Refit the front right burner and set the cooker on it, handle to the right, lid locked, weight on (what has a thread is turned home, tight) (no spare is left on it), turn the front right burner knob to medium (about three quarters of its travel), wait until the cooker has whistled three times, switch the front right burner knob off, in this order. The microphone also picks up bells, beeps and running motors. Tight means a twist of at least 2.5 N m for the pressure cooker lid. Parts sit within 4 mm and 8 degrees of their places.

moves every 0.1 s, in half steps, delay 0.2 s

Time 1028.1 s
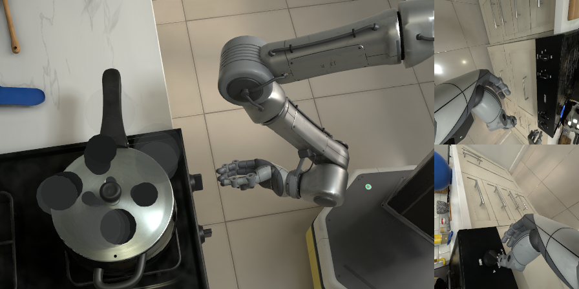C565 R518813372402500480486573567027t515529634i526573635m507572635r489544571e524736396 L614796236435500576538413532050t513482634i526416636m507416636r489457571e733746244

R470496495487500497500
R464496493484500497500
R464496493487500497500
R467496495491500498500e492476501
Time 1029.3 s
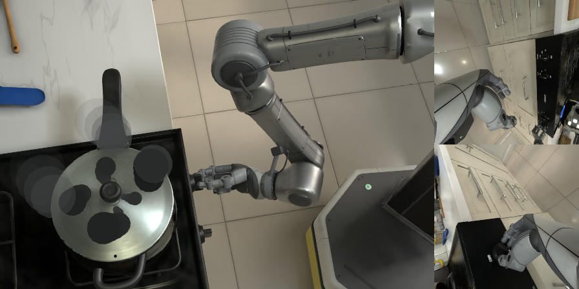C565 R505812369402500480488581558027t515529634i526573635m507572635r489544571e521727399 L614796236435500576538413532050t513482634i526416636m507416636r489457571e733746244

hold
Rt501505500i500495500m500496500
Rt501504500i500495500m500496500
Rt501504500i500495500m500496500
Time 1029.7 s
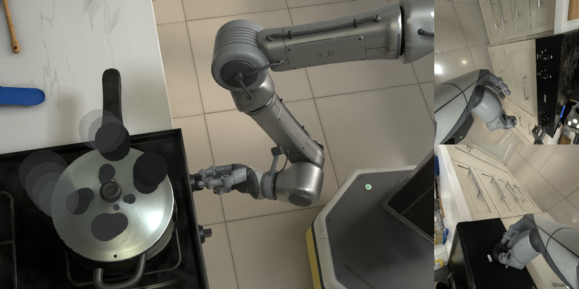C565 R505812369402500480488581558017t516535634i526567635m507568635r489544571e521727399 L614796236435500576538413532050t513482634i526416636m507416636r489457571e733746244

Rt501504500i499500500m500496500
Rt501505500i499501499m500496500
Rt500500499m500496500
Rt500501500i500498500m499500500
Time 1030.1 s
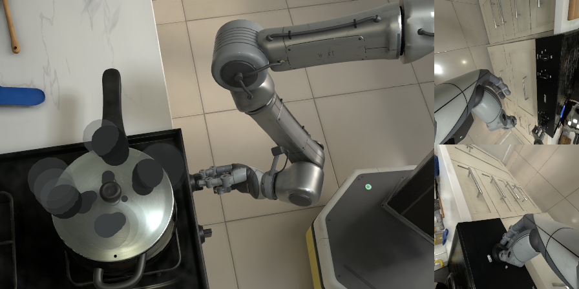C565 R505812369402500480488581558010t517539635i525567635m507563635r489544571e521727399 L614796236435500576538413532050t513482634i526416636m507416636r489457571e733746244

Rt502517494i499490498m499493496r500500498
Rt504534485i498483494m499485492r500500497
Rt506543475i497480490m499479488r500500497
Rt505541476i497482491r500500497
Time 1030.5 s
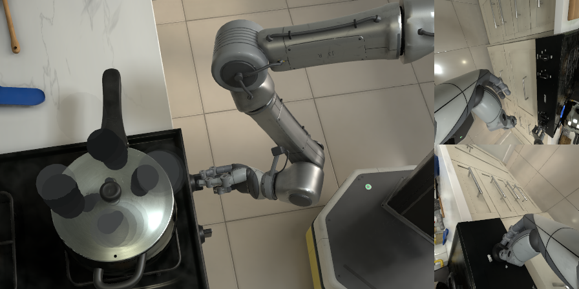C565 R505812369402500480488581558004t517541634i525562634m507562635r489544569e521727399 L614796236435500576538413532050t513482634i526416636m507416636r489457571e733746244

Rt505541477i496482492r500500497
Rt505541477r500500497
Rt505541477r500500497
Rt505541476i498481491r500501497
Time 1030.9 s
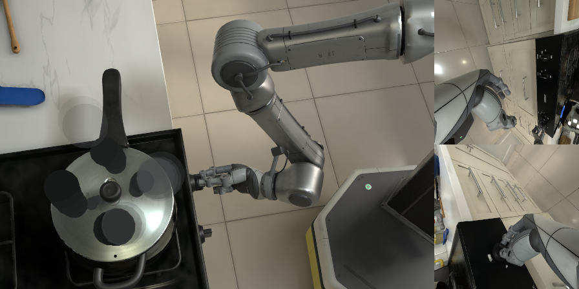C565 R505812369402500480488580558004t517542634i524562634m505561634r489544566e521727399 L614796236435500576538413532050t513482634i526416636m507416636r489457571e733746244

Rt505541476r500501497
Rt505541477r500501497
Rt504540477r500501498
Rt504541477r500501499
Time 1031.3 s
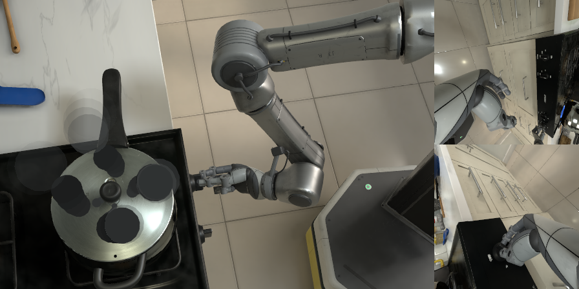C565 R505812369402500480488581558003t517542634i525562634m505561634r489545561e521727399 L614796236435500576538413532050t513482634i526416636m507416636r489457571e733746244

Rt504541477r500501499
Rt504541477
Rt504541477
Rt504541477
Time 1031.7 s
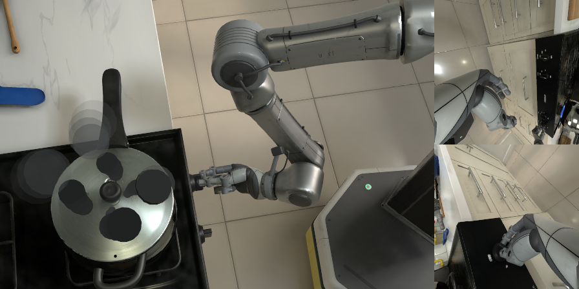C565 R505812369402500480488581558003t517542634i525562634m505561634r489546560e521727399 L614796236435500576538413532050t513482634i526416636m507416636r489457571e733746244

Rt504541477
Rt504541477
Rt504541477
Rt503540477
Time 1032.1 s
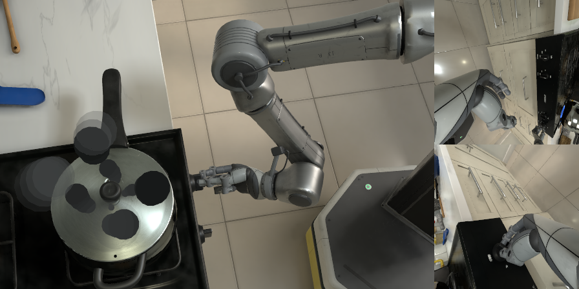C565 R505812369402500480488581558003t517542634i525562634m505561634r489546560e521727399 L614796236435500576538413532050t513482634i526416636m507416636r489457571e733746244

Rt503540477
Rt503540477
Rt503540477
Rt503540477
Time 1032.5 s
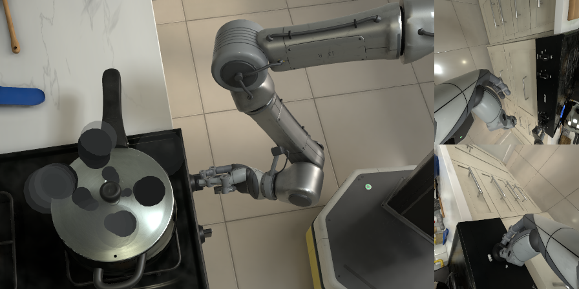C565 R505812369402500480488581558003t517542634i525562634m505561634r489546560e521727399 L614796236435500576538413532050t513482634i526416636m507416636r489457571e733746244

Rt503540477
Rt503540477
Rt503540477
Rt502540477i496480491
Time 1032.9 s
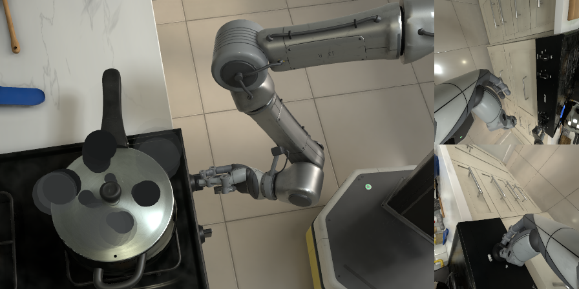C565 R505812369402500480488581558003t517542634i525562634m505561634r489546560e521727399 L614796236435500576538413532050t513482634i526416636m507416636r489457571e733746244

Rt502540477
Rt502540477
Rt502540477
Rt502540477
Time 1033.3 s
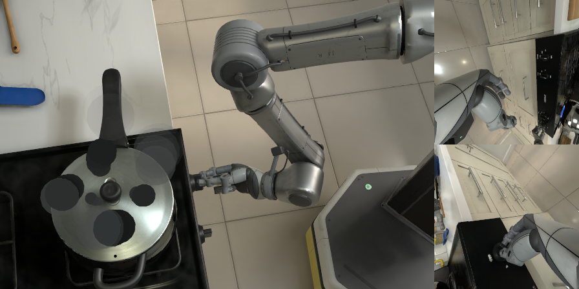C565 R505812369402500480488580558003t517542634i523562634m505561634r489546560e521727399 L614796236435500576538413532050t513482634i526416636m507416636r489457571e733746244

Rt501540477
Rt501540477
Rt501540477
Rt501540477
Rt500540477
Rt500540477
Rt500540477i499480491
R502500501496500499500t500540477
R502502501487500497500t500540477
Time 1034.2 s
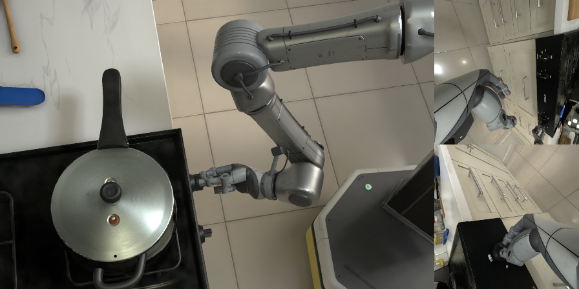C565 R505812369402500480488580558003t517542634i523562634m505561634r489546560e521727399 L614796236435500576538413532050t513482634i526416636m507416636r489457571e733746244

R502502501475498495500t499540477m500480488
R502502501467498493500t499540477
R502502501460500492500t499540477m499481489
R502500501455500491500t499540477i499482492m498482490
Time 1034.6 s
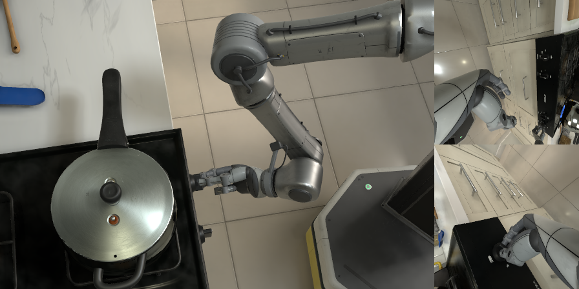C565 R505812369402500480491589545003t517541634i523561634m508561634r489546560e521725404 L614796236435500576538413532050t513482634i526416636m507416636r489457571e733746244

R500500503451498490500t499541477
R502500501447498489500t499541477m498481489
R502500501444500489500t499541477m502479487
R500500503439500488500t499541477e507484551
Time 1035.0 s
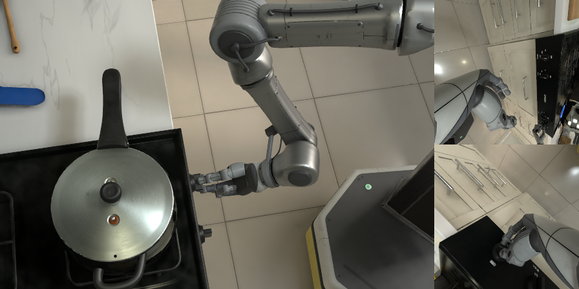C565 R505812369402500480498599511004t517541634i526560634m503561634r489546560e521722414 L614796236435500576538413532050t513482634i526416636m507416636r489457571e733746244

R500500503437498488500t499541477i496484493m499480489
R500500503437498488500t499541477
R500500503437498488500t499541477
R500500503435498487500t498541477m499479488
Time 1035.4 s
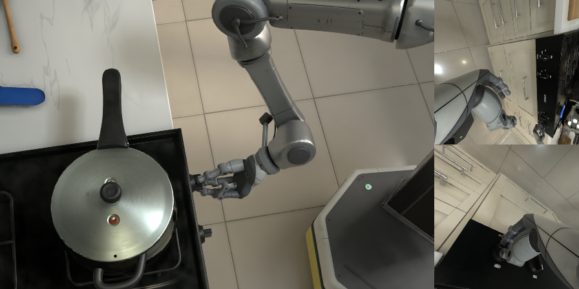C565 R505812369402499480507592461004t517541634i525560634m506562635r489546560e523719425 L614796236435500576538413532050t513482634i526416636m507416636r489457571e733746244

R500500503435498487500t498541477e511504528
R500502503438500486500t498541477
R500502503438500486500t498541477m497481489
R500502503439498488500t498541477
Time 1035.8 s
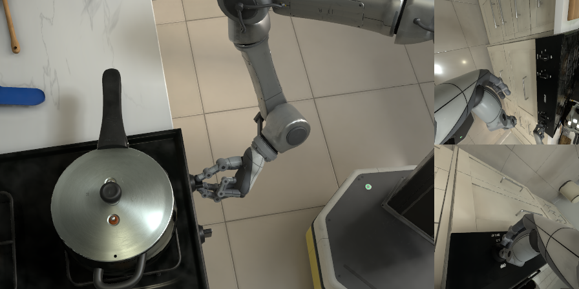C565 R505812369402500480514568428004t517541634i525560634m508562634r489546560e526720432 L614796236435500576538413532050t513482634i526416636m507416636r489457571e733746244

R500502503442498487500t498541477m496482490
R502502501444500489500t498541477m495482491e508532497
R502502501448500490500t499541477
R502502501452498491500t499541477m494482490
